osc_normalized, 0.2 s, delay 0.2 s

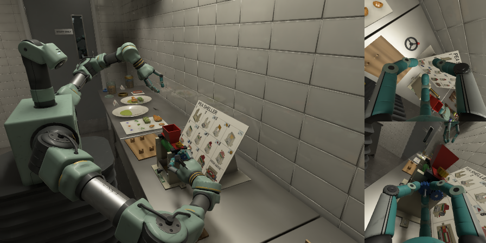R 450 -108 139, 1 100 -3, 100 -1 6, 22, tips 0 -20 145, 16 9 145, -16 9 145. L 527 332 328, 56 -11 -82, 83 -2 56, 36, tips 0 26 147, 22 -13 147, -22 -13 146. Base. Camera 137 -849 618, 38 85 -37, 91 -42 -2

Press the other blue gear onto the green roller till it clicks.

[0.002, 0.015, 0.006, 0.000, 0.000, 0.000, 0.90, 0.000, -0.031, 0.021, 0.039, 0.020, 0.033, -0.037, 0.020, 0.032, 0.000, 0.002, -0.001, 0.000, 0.000, 0.000, 0.50, 0.000, 0.000, 0.000, 0.000, 0.000, 0.000, 0.000, 0.000, 0.000, 0.000, -0.002, -0.001]
